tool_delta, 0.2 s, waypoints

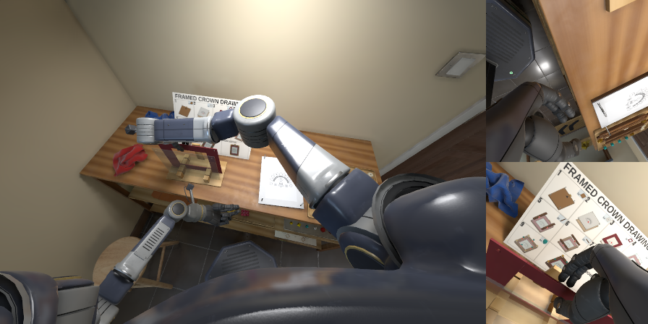R -252 542 430, 1 100 0, 17 0 99, 21, tips 15 29 124, 24 65 126, 6 65 125, -10 40 66, -22 39 59. L -28 676 202, 99 -4 14, -4 -100 0, 31, tips 15 -24 124, 24 -70 125, 7 -70 126, -10 -40 66, -21 -39 60. Base. Head -13 57. Camera 1556, 0 84 54, 100 0 0

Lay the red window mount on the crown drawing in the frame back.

R499500501500500500501t500500500i500500500m500500500r500500499l500500500 L501501500500500500499t500500500i500500500m500500500r500500500l500500500 B500500500 E500500
